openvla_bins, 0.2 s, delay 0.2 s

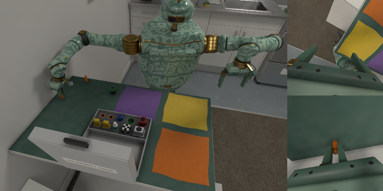R -507 -13 1103, -22 67 71, -22 67 -71, 17. L 453 -56 928, -1 73 68, -100 2 -4, 110. Base. Camera 798, 1 -73 -69

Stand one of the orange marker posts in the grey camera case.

128 112 112 128 128 128 0 128 128 128 128 128 128 255 128 128 128
